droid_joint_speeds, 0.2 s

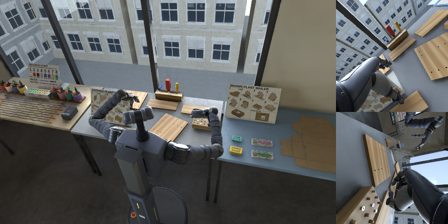R joints 50 34 -35 80 -81 76 82, 613 -134 923, 47 37 -80, -40 90 18, 8, tips 17 30 106, 18 64 108, 6 44 74, -10 40 66, -21 39 59. L joints 51 66 -17 129 70 -103 43, 445 315 1067, 0 0 -100, -100 0 0, 96, tips 15 12 123, 21 -106 124, 4 -106 125, -13 -107 122, -28 -104 102. Torso joints 643. Base. Camera -671 -554 2225, 66 34 -67, 39 -92 -8

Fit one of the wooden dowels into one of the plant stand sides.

[0.36, -0.15, -0.25, -0.31, -0.14, 0.32, 0.66, 0.91, 0.000, 0.000, 0.000, 0.000, 0.000, 0.000, 0.000, 0.000, 0.000, 0.000, 0.000, 0.000, 0.000, 0.000, 0.000, 0.03, -0.01, -0.01, -0.01, 0.01, -0.02, 0.00, 0.00, 0.000, 0.000, 0.000, 0.000, 0.000, 0.000, 0.000, 0.000, 0.000, 0.000, 0.000, 0.000, 0.000, 0.000, 0.000, -0.006, 0.000, 0.000, 0.00]
